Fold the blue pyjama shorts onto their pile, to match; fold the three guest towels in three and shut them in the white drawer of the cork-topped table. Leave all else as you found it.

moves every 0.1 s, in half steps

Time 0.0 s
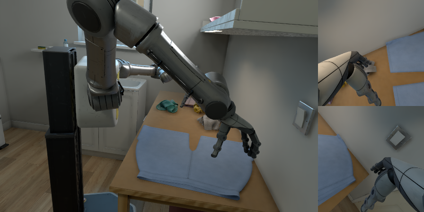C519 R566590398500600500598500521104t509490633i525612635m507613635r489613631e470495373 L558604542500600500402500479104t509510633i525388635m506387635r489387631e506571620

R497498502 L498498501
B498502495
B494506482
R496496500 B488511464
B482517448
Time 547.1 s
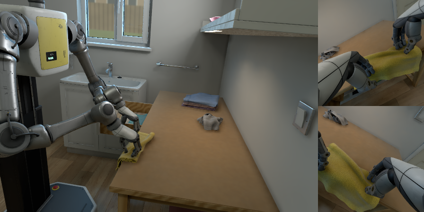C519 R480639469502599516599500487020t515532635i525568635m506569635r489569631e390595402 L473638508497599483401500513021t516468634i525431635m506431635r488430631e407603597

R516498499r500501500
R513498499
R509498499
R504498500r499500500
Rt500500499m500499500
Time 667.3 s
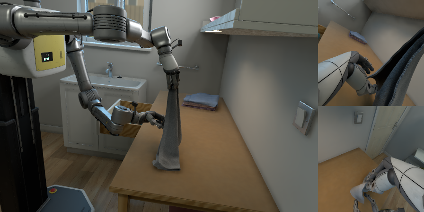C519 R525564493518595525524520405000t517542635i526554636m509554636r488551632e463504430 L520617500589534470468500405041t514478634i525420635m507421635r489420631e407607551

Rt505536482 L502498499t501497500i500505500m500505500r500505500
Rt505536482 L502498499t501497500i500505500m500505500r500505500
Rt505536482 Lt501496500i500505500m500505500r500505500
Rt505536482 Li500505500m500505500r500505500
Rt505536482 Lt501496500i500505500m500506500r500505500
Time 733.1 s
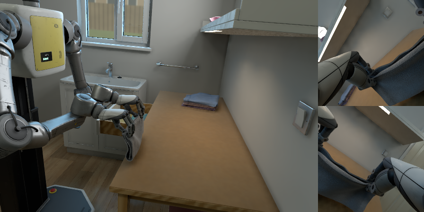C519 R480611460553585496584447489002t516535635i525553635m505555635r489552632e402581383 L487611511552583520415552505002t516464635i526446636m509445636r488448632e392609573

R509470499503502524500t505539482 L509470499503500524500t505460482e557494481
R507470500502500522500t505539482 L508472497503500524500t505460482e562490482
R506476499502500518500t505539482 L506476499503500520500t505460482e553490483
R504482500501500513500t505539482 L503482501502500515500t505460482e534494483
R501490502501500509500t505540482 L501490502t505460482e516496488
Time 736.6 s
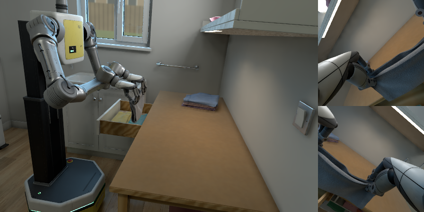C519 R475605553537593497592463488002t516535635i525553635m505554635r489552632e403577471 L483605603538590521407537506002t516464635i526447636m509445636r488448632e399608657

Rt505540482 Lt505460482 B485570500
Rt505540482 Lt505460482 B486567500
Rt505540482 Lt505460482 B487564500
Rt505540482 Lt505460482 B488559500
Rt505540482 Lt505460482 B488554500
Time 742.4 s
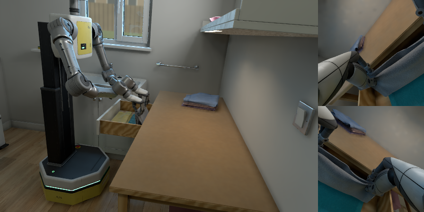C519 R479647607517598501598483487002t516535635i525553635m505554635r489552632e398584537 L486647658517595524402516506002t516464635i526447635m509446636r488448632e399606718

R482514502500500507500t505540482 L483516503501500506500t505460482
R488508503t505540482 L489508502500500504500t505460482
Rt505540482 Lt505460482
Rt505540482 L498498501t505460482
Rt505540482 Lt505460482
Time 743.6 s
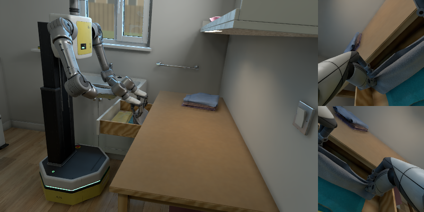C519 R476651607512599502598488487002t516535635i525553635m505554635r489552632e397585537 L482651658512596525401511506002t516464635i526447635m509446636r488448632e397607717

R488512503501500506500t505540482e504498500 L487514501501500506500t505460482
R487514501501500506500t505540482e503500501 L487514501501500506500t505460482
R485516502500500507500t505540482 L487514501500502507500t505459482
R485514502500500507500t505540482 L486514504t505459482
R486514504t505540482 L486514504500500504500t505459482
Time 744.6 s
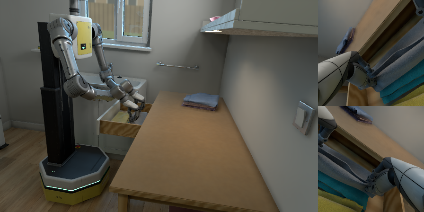C519 R469659608503600503599497487002t516535635i525553635m505554635r489552632e395586538 L476659659503596526400502507002t516464636i526447635m509445636r488448632e394608717

R485514502499500503500t505540482 L483514503t505459482
R486512504499500503500t505540482 L485514502499500503500t505459482
R486512504t505540482 L486514504500500504500t505459481
R485512502501500502500t505540482 L486512504t505459481
R485512502501500502500t505540482 L485510502t505459481
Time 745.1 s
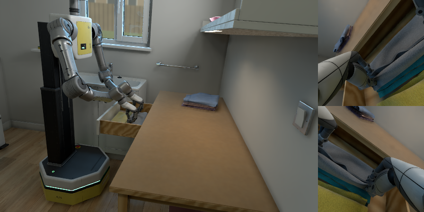C519 R465662609501600504599499487002t516535635i525553635m505554635r489552632e393588539 L472663660501596526400500507002t516464636i526447635m509445636r488448632e392608717

R488508500499500503500t505540482 L489508502501500502500t505459482
R492504503t505540482e507496500 L494504501t505459482
Rt505540482 Lt505459481
Rt505540482 L498500501t505459481m496513493
Rt505540482 Lt505459481
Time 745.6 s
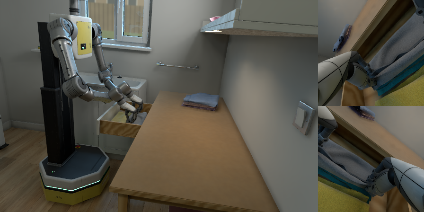C519 R464663609500600503599500487002t516535635i525553635m505554635r489552632e393588539 L471664660501596527400499507002t516464636i526447635m504446636r488448632e391609717

Rt505540482 Lt505459482
Rt505540482 Lt505459482
Rt505540482 Lt505459482
R496498500t504532487i497488494m501496497r500505501 L497498502t504468487i496513494m504508496r500495500
R494498501t500508496i500510501m502513501r500515501 L494496501t500493497i500492501m504490500r499477503
R492498503t497483499i501530501m501525501r500532501 L492496503t497517499i501469502m502470501r499465502e501500506
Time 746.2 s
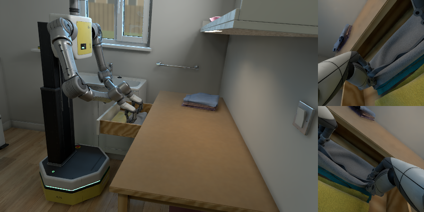C519 R464663609500600503599500487007t516538634i525560636m506563635r489562633e393588539 L471663660501596527400499507007t516463635i526440637m506439637r488433634e390609717

R492496503t496475499i500532499m501526500r500532499 L492496503t496525499i499470500m501470499r501471499e501498506
R492496503t496475500i499524499m500518500r500520498 L492496503t496525499i498479498m501478498e500500504
R492496503t498489500m500512500r500508498 L491494501t498511499i498490498m501490498
R491496501t500498500i500503500m500506500 L491496501499498498500m500497500r500498499
R493494500r500501500 L494496501t500499500i500498500
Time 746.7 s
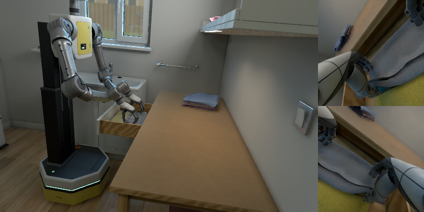C519 R462663609500600503599500487060t512512634i525589636m507589635r488589631e392588538 L469663660501596527400500506061t512488634i524411636m507411635r489411632e390609719

R493494500 L494496501t500499500
R492496503 L494494501
R492496503 L491494501
R492494503 L491494501
R494494501 L492494503
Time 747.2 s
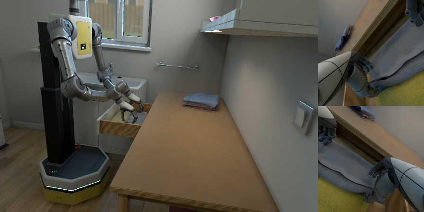C519 R460662609500600503599500487060t512513634i525589636m507589635r488590631e391588538 L467662660501596526400500506060t512487634i525411636m507411636r489410631e388609719

R494494501 L494494501
R494494501 L494494501
R494494501 L494494501
R494494501 L492494503
R494494501 L492494503
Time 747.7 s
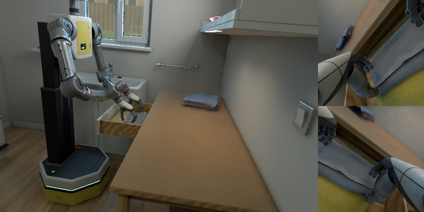C519 R459661610500600503599500487060t512513634i525589636m507589635r488590631e390588537 L466660661501596526400500506060t512487634i525411636m507411636r489410631e387609719

R494492501 L494494501
R494492501 L494494501
R494494501
hold
L498498501
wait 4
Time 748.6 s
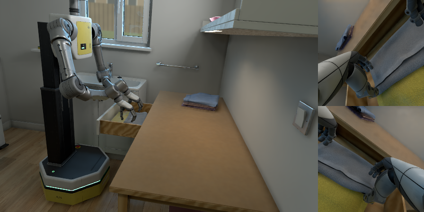C519 R458660610500600503599500487060t512513634i525589636m507589635r488590631e390588537 L465660661501596526400500506060t512487634i525411636m507411636r489410631e387609720

R498484501t500503500i500498500m500497500r500497500 L498486501
R498468501t501506500i500494500m500494500r500494500 L498470501
R498450501t501509500i500491500m500491500r500491500e512482485 L498452501
R497440502t502510500i500490500m500490500r500490500e515478483 L497442502
R497434502t501503500i500495500m500495500r500495500e515478483 L497434502
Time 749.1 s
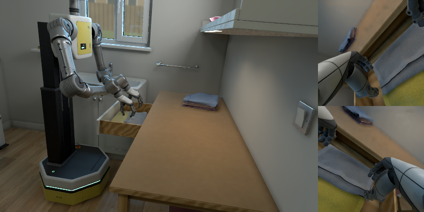C519 R458649610501600503599500487039t514523634i525579636m506578635r489579631e391585534 L465650661501597526400500506060t512487634i525411636m507411636r489410631e387609720

R495438503499500498500t500503500i500495500m500496500r500495500e512484485 L497434502500500500500
R494442506499500491500t500503500 L498434504495500496500
R491446508497500483500t500507499i499495499m500497499r500498500 L497434507490500492500e503498512
R488448510496500479500t500501500i500499500m500499500 L496434509489498490500e501498516
R483450515495500477500t500502500i500498500m500499500 L495434510489498490500
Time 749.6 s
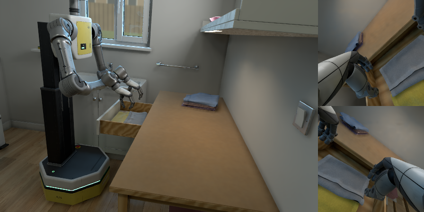C519 R457635611512599502598488487031t515527634i525574635m506575635r489575631e391584532 L465633662506598520400506505060t512487634i525411636m507411636r489410631e387609722

R480452517495500477500t500499500i500501500 L496436512488498489500
R478456521495502477500 L497436514490498488500
R477458524496502479500t500499500i500501500e495516518 L498436515490498488500
R475460528496500479500m500501500e498516520 L498436515489500490500
R473462529495500477500e498518523 L499436517489500490500
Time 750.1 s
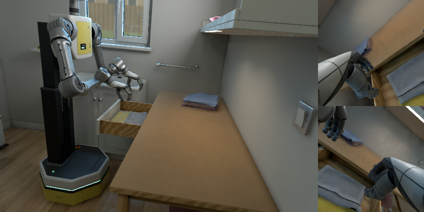C519 R452624617531595498594469487032t515527634i525575635m506575635r489575631e389588536 L465617665516598510401516503060t512487634i525411636m507411636r489410631e386608725

R470464531495502477500e495522529 L499436517488498489500
R467466535495502477500e495522534 L498436520488498489500
R466470536496500479500e496524535 L497438521488498489500
R471478530496500482500e497520530 L497450518492500491500
R479486523497500488500 L499464513493500493500
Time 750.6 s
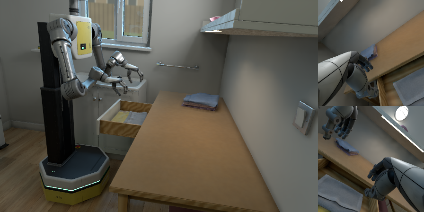C519 R445616624548587494587451488032t515527634i525575635m506575635r489575631e388593543 L465602669525597501403525501060t512487634i525411636m507411636r489410631e386608728

R490492514499500494500 L499480506
L498492501
hold
hold
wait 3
R499500498
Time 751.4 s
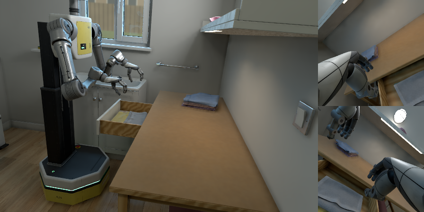C519 R445615625549587494586450488032t515527634i525575635m506575635r489575631e388594545 L465600669526597500403526500060t512487634i525411636m507411636r489410631e386608728

hold
hold
hold
B496500500
B484501501
R497498502 B467501501
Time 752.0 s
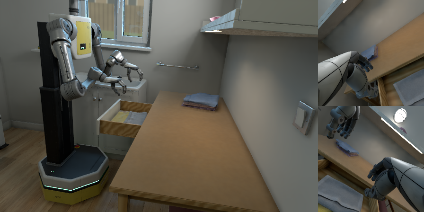C519 R442616626549587494586451488032t515527634i525575635m506575635r489575631e386594545 L463601670525597500403525500060t512487634i525411636m507411636r489410631e384608729

B454502501
B449502502
B452502502
B463502501
R510504496500500500500 B480501500
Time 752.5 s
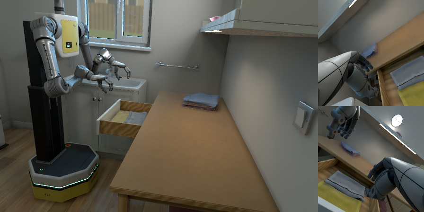C519 R418615631550586494586450489032t515527634i525575635m506575635r489575631e364594550 L438600675526596500404526500060t512487634i525411636m507411636r489410631e361608733

hold
hold
hold
hold
hold
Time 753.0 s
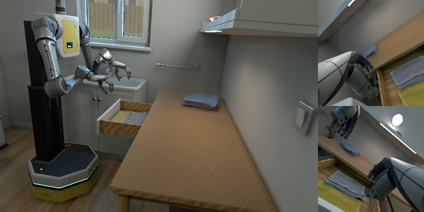C519 R419616630550587494586450489032t515527634i525575635m506575635r489575631e362594550 L439600675526597500403526500060t512487634i525411636m507411636r489410631e360608734

hold
hold
R503500501
hold
hold
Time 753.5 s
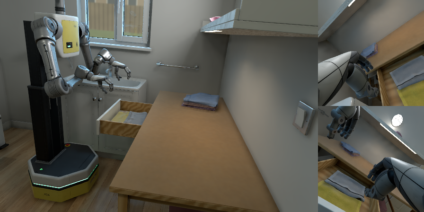C519 R419616631550587494586450489032t515527634i525575635m506575635r489575631e362594550 L439600675526597500403526500060t512487634i525411636m507411636r489410631e359608734

R496500500 L496500500
R497510499e500512500 L497510499e502512499
R498526501e502528499 L498526501e502528499
R500544500e500542500 L500542500e500542500
R500552500e497546499 L500552500e495544503
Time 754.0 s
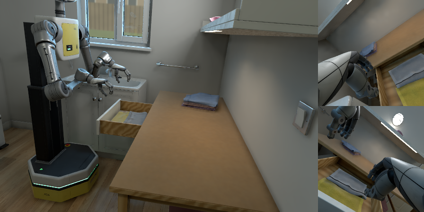C519 R419622631550587494586450489032t515527634i525575635m506575635r489575631e362599550 L439607675526597500403526499060t512487634i525411636m507411636r489410631e359612734

R497550499e497544499 L498550501e495544503
R496544500e500542500 L496544500e498544501
R498542501e500542500 L497542499e500544500
R500540500e502542499 L497540499e503542501
R498534501e504540500 L500532500e508542497
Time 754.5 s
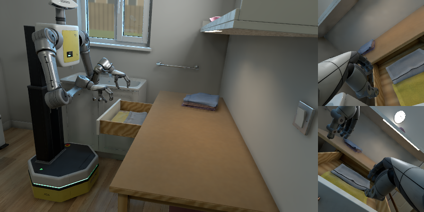C519 R419634631550586494586450489032t515527634i525575635m506575635r489575631e362610550 L439619675526597500403526500060t512487634i525411636m507411636r489410631e358623734

R497518499e506532501 L498518501e511534495
hold
hold
hold
hold
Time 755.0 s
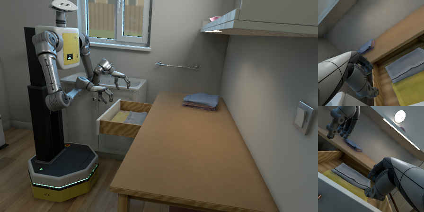C519 R419635631550586494586450489032t515527634i525575635m506575635r489575631e362614550 L439620675526597500403526499060t512487634i525411636m507411636r489410631e359628734

R490500506499500498500m500499500
R479502511500500496500t500503500i500497500m500496500r500497500
R464504518499500491500t500508498i500496499m500498499e468522520
R457506522498500489500t500500501i500499500m500499500r500499500e449530525
R457508525498500489500t500499500r500499500e451528528
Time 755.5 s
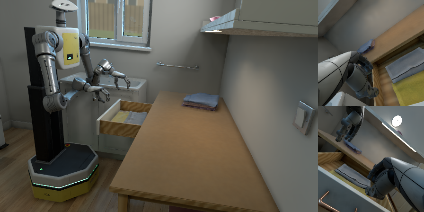C519 R412636634555583493583445489027t515530634i525572635m506573635r489573631e356618554 L439620675526597500403526500060t512487634i525411636m507411636r489410631e359628734

R460512523498502489500t500509498i499495499m500497499e452524525
R466514521498502489500t500501500i500500501m500499500e449524525
R471516521499500491500t500503500i500499500m500499500e459520521
R477520519499500491500t499495502i501502501
R481524519499500491500t499497501
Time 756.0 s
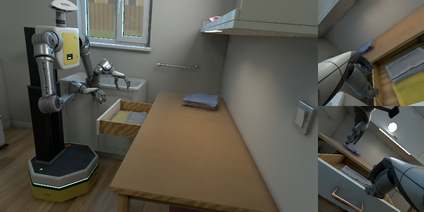C519 R405641640562578491577438489024t515531634i525571636m506571635r489572631e346624560 L439620675526597500403526499060t512487634i525411636m507411636r489410631e359628734

R484530520499500491500i500501500
R485536521500500493500
R487540520499500494500
R487544520499500494500e497506518
R489546516500498493500
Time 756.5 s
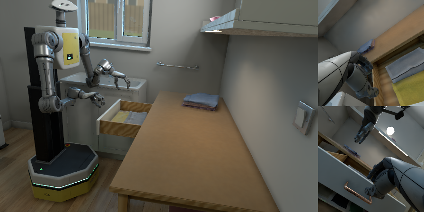C519 R402650645567574490573432490025t515530635i525572635m506571635r489572631e343626565 L439620675526597500403526499060t512487634i525411636m507411636r489410631e359628734

R491544513500498493500
R495540508499500494500
R498536504500500496500
R507534500
R515532498500500500500
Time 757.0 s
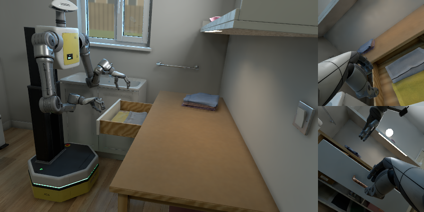C519 R403660646570571491570429490025t515530635i525572635m506571635r489572631e342627568 L439620675526597500403526499060t512487634i525411636m507411636r489410631e359628734

R527530495
R533528496e523496502
R531522497
R524514497
R512506497
